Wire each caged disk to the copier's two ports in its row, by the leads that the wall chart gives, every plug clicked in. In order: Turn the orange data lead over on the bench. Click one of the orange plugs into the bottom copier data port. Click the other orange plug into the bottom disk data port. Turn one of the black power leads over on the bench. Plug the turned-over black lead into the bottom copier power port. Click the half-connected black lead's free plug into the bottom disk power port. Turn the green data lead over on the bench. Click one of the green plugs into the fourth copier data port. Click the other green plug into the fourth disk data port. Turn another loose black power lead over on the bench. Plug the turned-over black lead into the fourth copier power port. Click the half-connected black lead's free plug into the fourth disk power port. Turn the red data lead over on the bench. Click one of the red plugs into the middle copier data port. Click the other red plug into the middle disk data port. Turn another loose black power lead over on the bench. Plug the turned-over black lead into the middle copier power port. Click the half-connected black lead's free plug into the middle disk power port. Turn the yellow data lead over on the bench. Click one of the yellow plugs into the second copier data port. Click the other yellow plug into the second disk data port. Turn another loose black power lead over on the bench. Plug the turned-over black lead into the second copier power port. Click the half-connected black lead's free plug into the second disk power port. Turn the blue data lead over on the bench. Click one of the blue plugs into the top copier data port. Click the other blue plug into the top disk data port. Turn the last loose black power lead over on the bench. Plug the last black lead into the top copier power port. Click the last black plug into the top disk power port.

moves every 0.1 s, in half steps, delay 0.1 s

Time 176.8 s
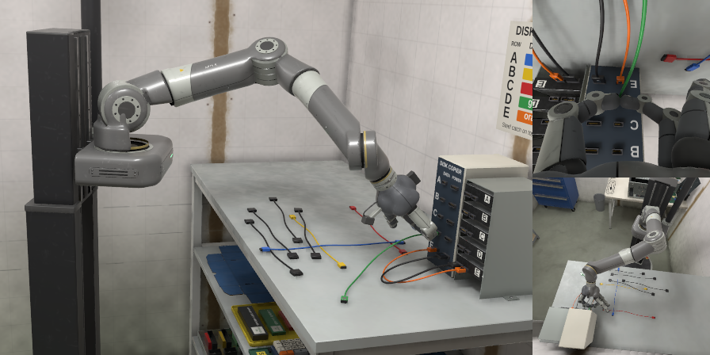C515 R601631628564575518472500596000t500486657i530618663m500508657r470622659e503539688

R500502500i500505496
R503500501i500505496
R508500503i500504496
R512500504
R515500505t500499501i500503497
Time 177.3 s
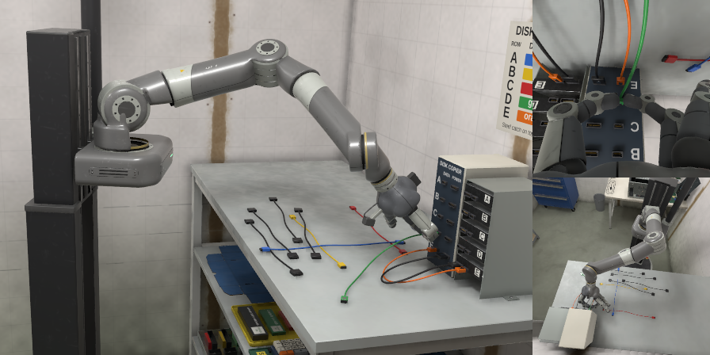C515 R602631629564575518472500596005t500485657i530622659m500513660r470625657e503539688

R516500507i500505496
R520498507
R523498508t500497503i500503497
R523498510501500497500m500500502
Rt500498502i500499501m500499500r500499501
